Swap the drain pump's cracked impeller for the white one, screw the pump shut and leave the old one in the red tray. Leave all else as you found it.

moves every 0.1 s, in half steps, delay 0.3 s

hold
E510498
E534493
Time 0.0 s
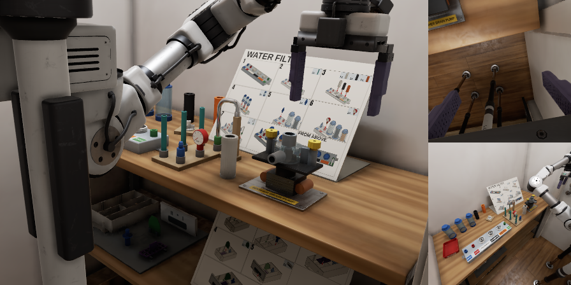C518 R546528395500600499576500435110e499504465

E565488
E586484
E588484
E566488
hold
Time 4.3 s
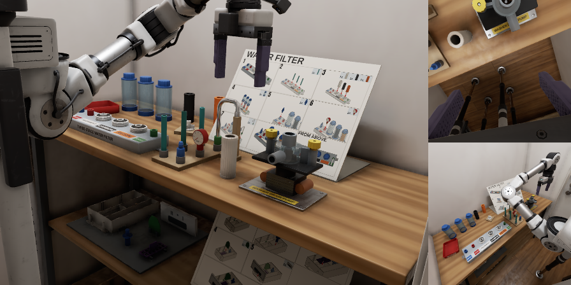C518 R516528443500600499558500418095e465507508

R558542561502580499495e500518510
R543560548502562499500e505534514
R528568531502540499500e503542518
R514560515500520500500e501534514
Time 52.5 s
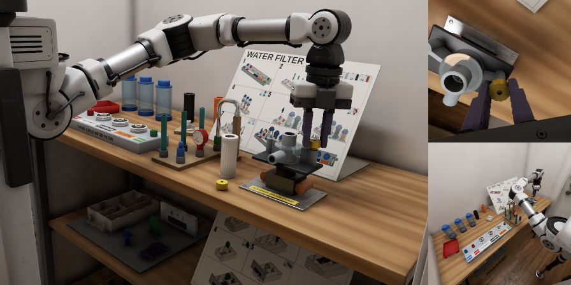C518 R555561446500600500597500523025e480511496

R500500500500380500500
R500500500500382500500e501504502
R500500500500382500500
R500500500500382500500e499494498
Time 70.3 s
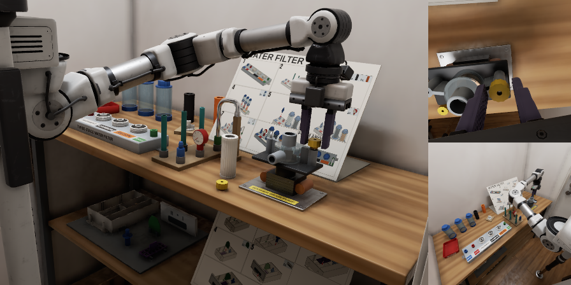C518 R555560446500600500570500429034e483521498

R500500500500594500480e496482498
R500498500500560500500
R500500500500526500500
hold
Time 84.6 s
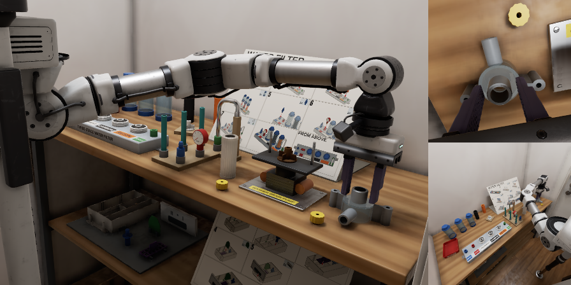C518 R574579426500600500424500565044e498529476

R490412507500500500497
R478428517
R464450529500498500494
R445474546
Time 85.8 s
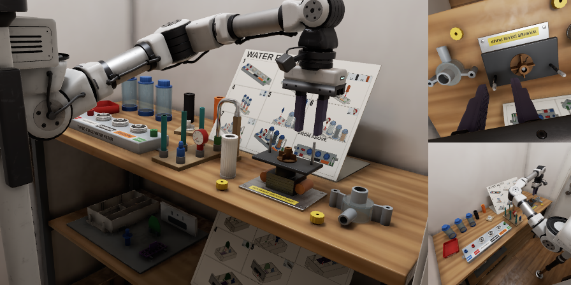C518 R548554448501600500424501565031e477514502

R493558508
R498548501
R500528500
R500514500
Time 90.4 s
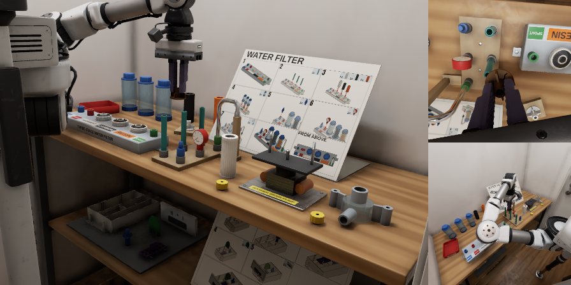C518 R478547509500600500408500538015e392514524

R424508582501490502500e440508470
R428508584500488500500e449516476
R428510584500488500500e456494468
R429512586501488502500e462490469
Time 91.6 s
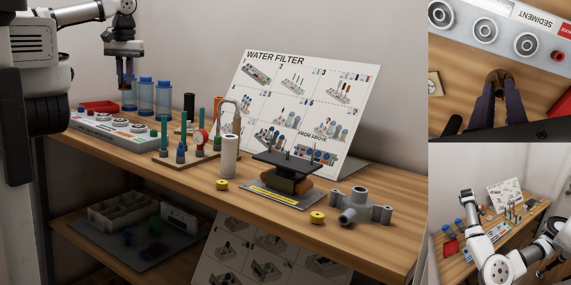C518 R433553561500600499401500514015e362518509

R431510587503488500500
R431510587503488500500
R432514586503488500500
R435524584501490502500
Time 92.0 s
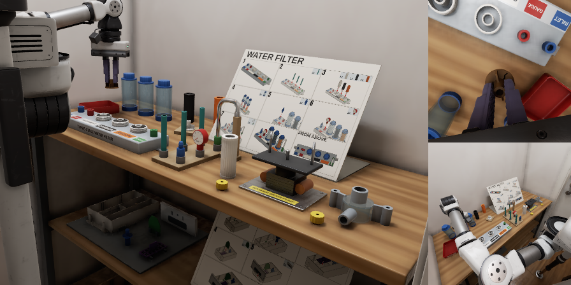C518 R416556581500600499400500505015e364521512

R441536577500490500500
R454552562500492500500
R470560543503494500500
R485552524
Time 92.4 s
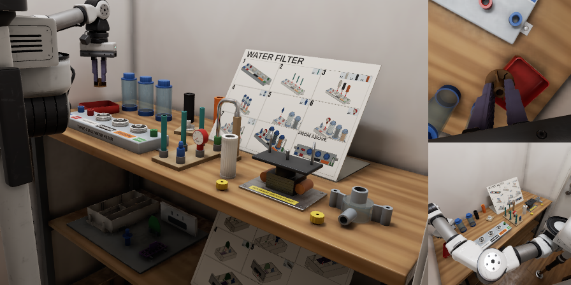C518 R402560598500600499400500497015e370523517

R494536509
R500518503
hold
hold
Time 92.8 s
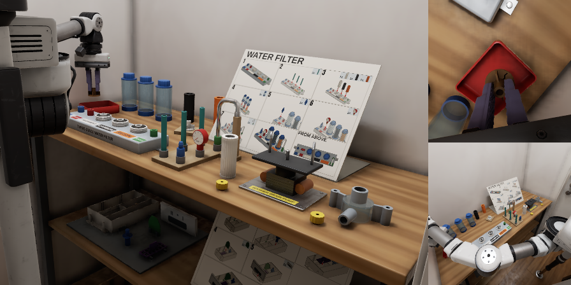C518 R396570606500600500400500494015e372528520

R502500499
hold
R500502500
R500512500
R500524500
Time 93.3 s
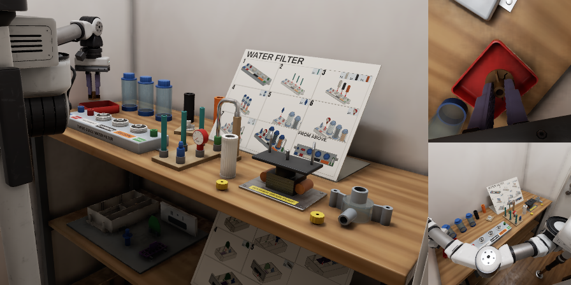C518 R396572606500600500400500494015e372529520

R500542500
R500552500
R500546500
R500528500
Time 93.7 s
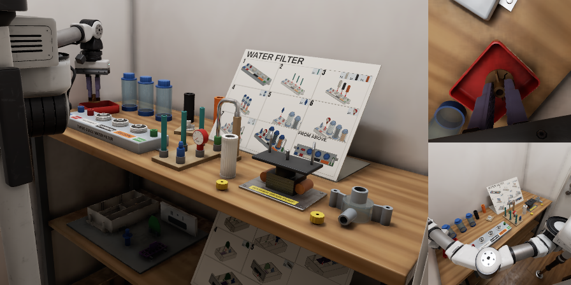C518 R396577606500600500400500494015e371531520

R500512500
R500506500500500500514
hold
R500502500
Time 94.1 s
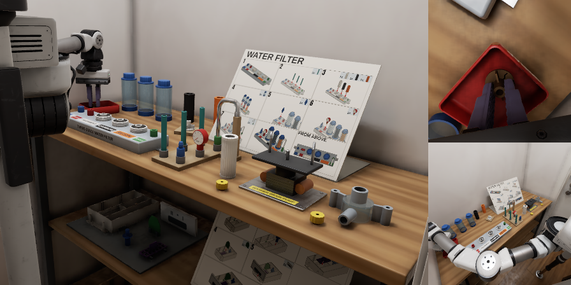C518 R396584606500600500400500494015e370534519

hold
hold
hold
R500486500
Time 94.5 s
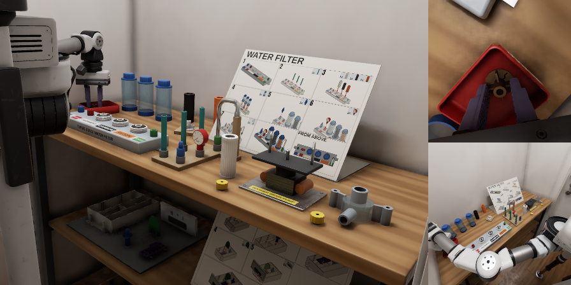C518 R396584606500600500400500494029e370535519

R502470499
R506442498
R512424493500502500500
R528422484500504500500
R545438474500508500500
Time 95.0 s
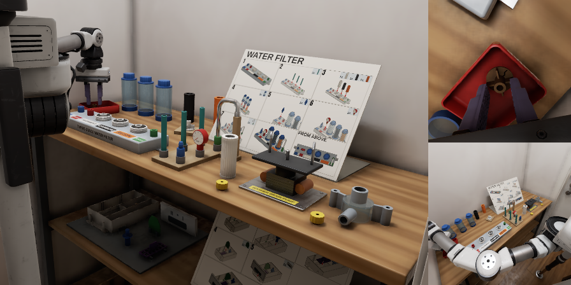C518 R396580606500600500400500494029e370533519

R570462463500510500500
R585478453498512501500
R598492447498514501500e500502500
R601498444500516500500e502506503
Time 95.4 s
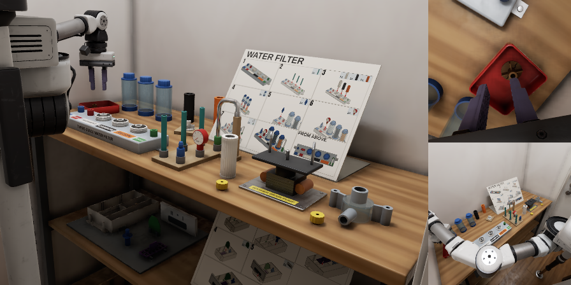C518 R405565601500600501400500499029e371525518

R601500444499516498500e509502506
R601500444499514498500
R604500445499514498500
R601502444500514500503
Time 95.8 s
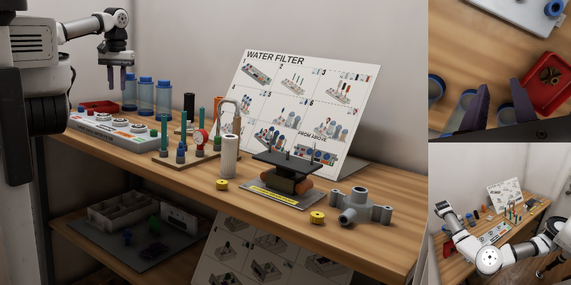C518 R425564590500600501400500509029e372525519

R601500444500516500500
R601500444499516498500
R602500443499514498500
R601500444498514501500
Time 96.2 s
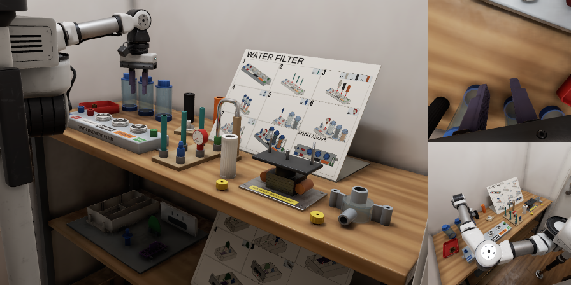C518 R446564578500600501402500519029e377524521

R601500444498514501500
R600502447500514500500
R593506450499514498500
R579512455499512498500
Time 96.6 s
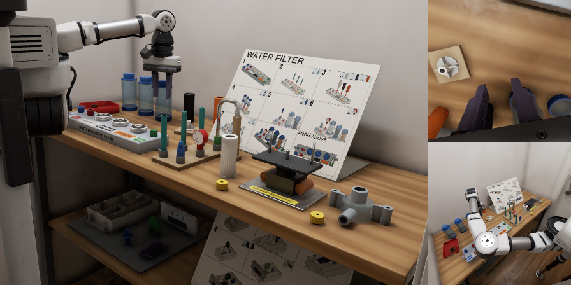C518 R467564567499600500404500529032e388522525

R553518470500508500500
R529520486502504499500
R509514496
hold
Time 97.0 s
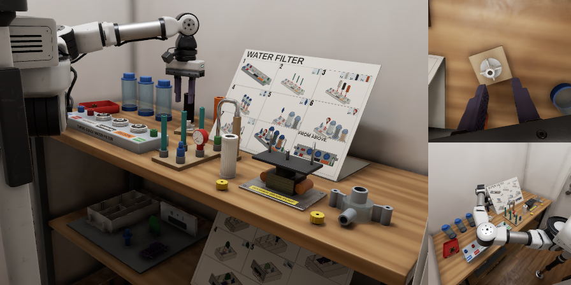C518 R483567558500600500407500537032e398522528

hold
hold
R500508500
R500518500
R501536502
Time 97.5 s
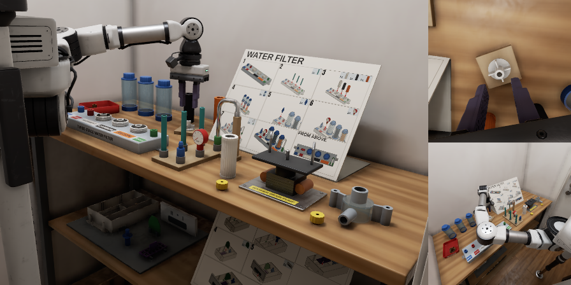C518 R484568557500600500407500538032e399523529

R501546502498500501500e500532507
R500548500e496528505
R500540500e498522504
R500528500
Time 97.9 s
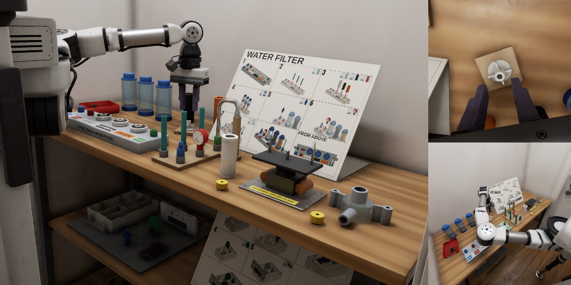C518 R484573557500600500407500538032e398527529

R500520500
R500510500
R500504500
hold
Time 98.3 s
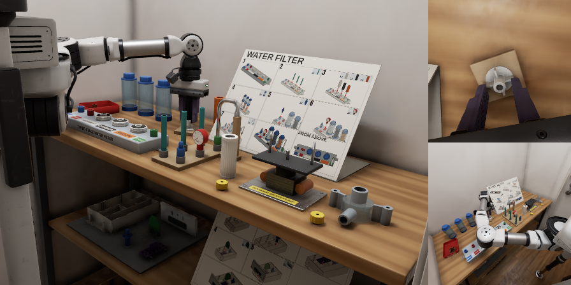C518 R484581557500600500407500538032e398530530

R500500500500500500475
R500500500
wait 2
R500502500
hold
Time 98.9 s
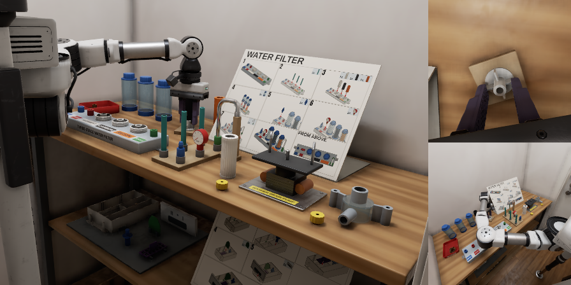C518 R484582557500600500407500538032e398531530

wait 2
R500490500
R500476500
R500456500
R500440500
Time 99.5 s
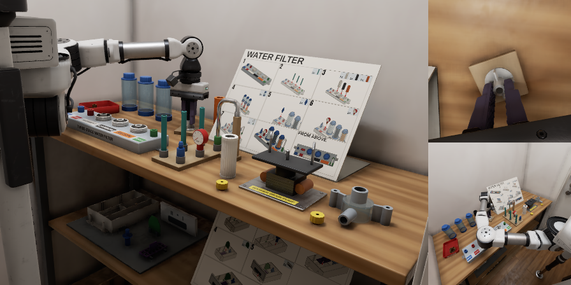C518 R484582557500600500407500538015e398531530

R500418500
R500400500
R500388497
R504388495
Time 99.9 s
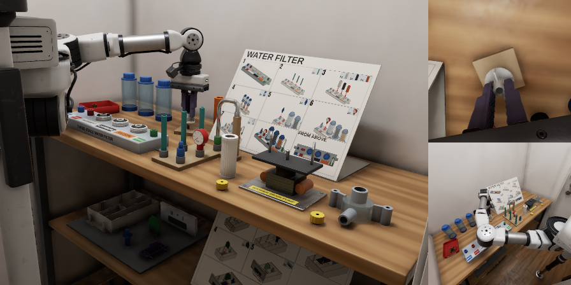C518 R484574557500600500407500538015e399527529

R509396486500502500500
R515408474
R526430455500504500500
R536452438500506500500
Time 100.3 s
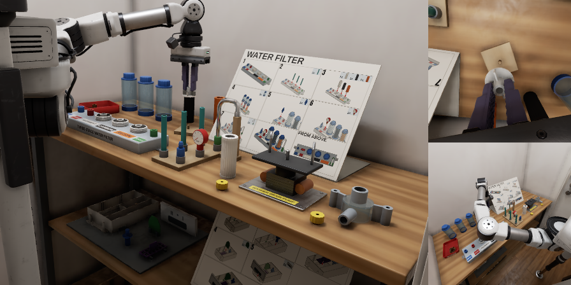C518 R485550557500600500407500538015e403513526

R545476421500508500500
R551490409500508500500
R557498402500508500500e537492500
R558502401500508500500
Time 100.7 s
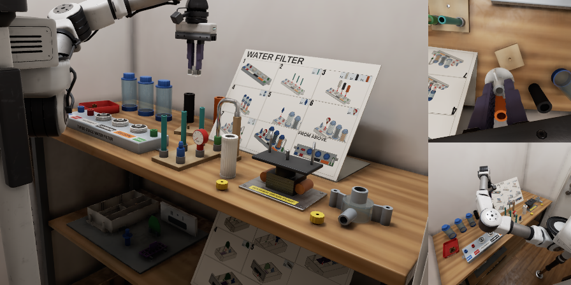C518 R491536546500600500409500541015e408507524

R557502402498510501500
R555500401498510501500
R555500401499508498500
R555500401499508498500
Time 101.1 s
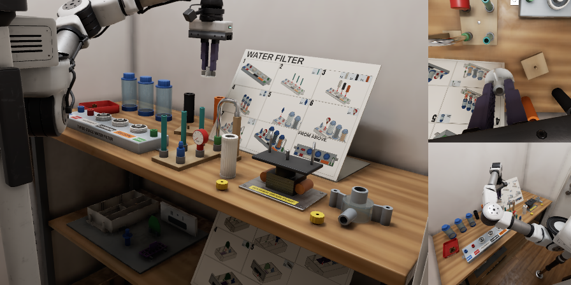C518 R502536527500600500411500546015e417505523

R557500402499508498500
R557500402500508500500e572494483
R557500402500508500500e583514487
R557500402500510500500e586516485
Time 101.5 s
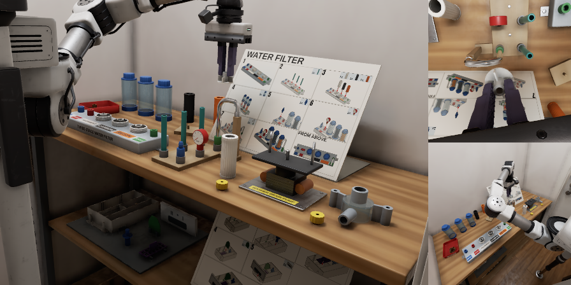C518 R513536506500600500415500552015e429501520

R557500402500510500500e582502473
R557500402499508498500e580492463
R555502401499508498500
R557506402499508498500
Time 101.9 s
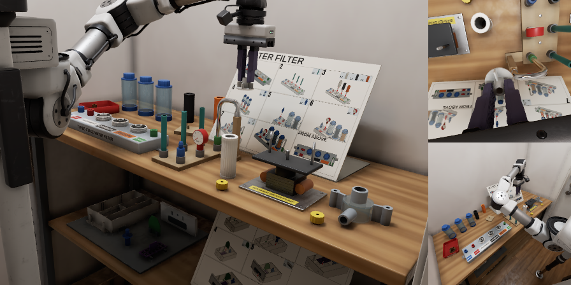C518 R525536486499600500418499557015e446503516

R555516406500508500500
R551530414500508500500
R540546433
R528558454499504498500
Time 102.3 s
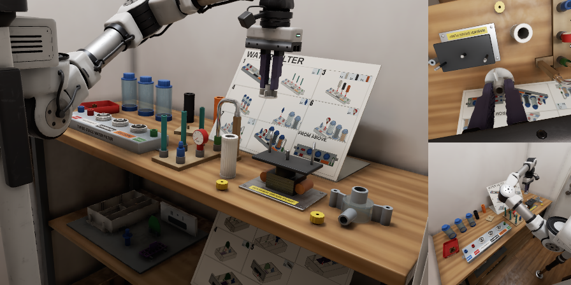C518 R536537466500600500421500562015e461501507

R513568478
R504574492
R500562500
R500542500
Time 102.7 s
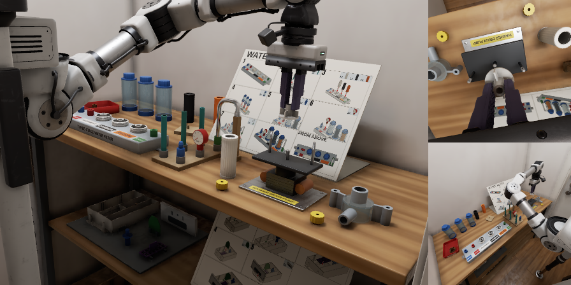C518 R543546453500600500424500565015e469505503

R500518500
R500506500
hold
hold
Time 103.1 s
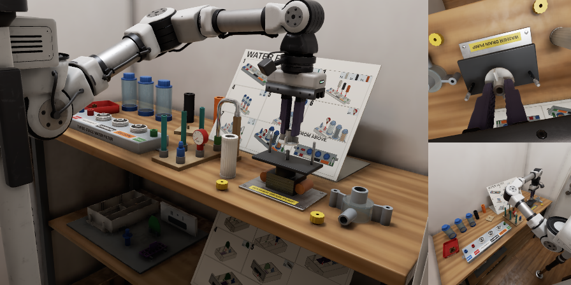C518 R544558452500600500424500565015e470509505

R501506502
R501512502
R501516502
R500514500
R500514500
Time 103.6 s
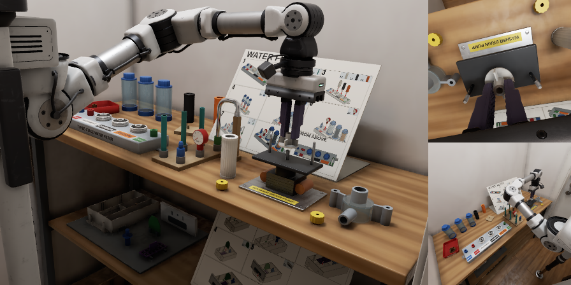C518 R544558452500600500424500565015e470509505

R500516500
R500518500
R500524500
R501528502
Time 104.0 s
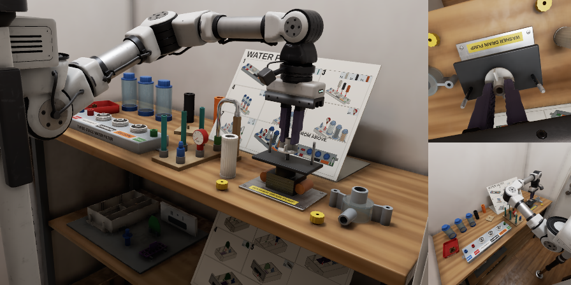C518 R544561453500600499424500565015e470511506

R501532502
R501534502
R500534500
R500534500
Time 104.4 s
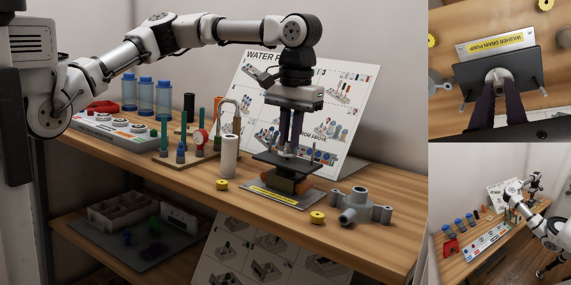C518 R544564452500600500424501565015e470512506

R500532500
hold
hold
R500524503
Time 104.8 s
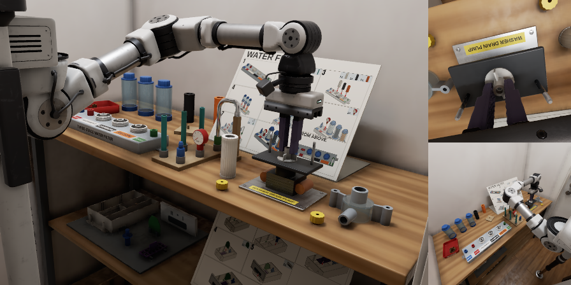C518 R544566452501600500424501565015e470513507

R500516503
R500508503e502510503
R500502500
R500500500
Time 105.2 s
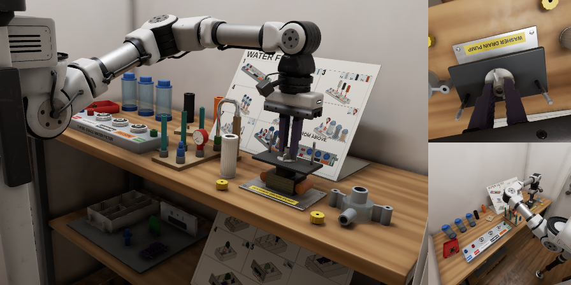C518 R544566452501600500424501565015e470513507

hold
hold
R498500501500500500515
hold
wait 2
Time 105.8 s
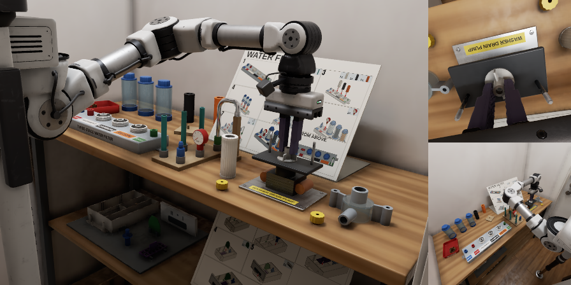C518 R544566452500600499424501565015e471513507

R500500500
hold
R502494499
R500484500
R502466499
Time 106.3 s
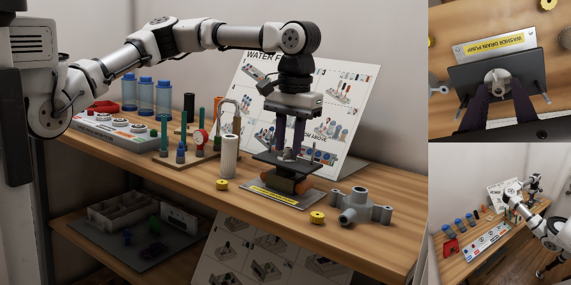C518 R544566453500600499424501565030e470513507

R503448498
R508442491
R516454485
R532474473501502502504
